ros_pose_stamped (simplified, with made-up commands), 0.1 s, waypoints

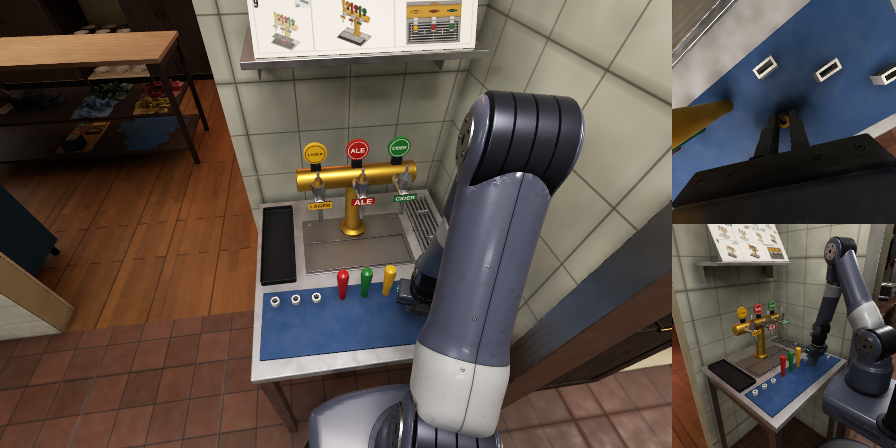R 363 -108 29, 16 -6 -98, -34 -94 0, 17. Base. Head -8 47. Camera 20 142 756, 67 -9 -74, -13 -99 0
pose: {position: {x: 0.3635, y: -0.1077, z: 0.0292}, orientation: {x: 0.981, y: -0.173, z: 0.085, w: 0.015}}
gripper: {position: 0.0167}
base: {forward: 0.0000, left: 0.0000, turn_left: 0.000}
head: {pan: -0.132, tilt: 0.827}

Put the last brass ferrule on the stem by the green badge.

pose: {position: {x: 0.3919, y: -0.1116, z: 0.0736}, orientation: {x: 0.981, y: -0.173, z: 0.086, w: 0.015}}
gripper: {position: 0.0098}
base: {forward: 0.0002, left: -0.0004, turn_left: 0.000}
head: {pan: -0.129, tilt: 0.826}
